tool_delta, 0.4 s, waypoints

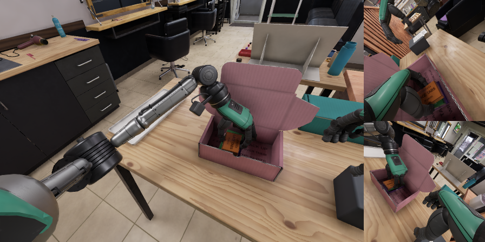R 304 281 192, -17 98 2, 5 -1 100, 63, tips 15 8 124, 21 85 125, 4 86 125, -12 86 121, -27 88 109. L 134 385 319, 1 100 0, -91 1 41, 45, tips 16 -13 125, 24 -73 126, 7 -72 125, -10 -43 56, -22 -41 51. Base. Head 22 33. Camera 436, -4 67 74, 100 7 0

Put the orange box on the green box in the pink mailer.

R500500500500500500501t500501500i500500500m500500500r500500500l500500500 L500501503500500500507t500504500i500496500m500496500r500500500l500500500 B500500500 E497500
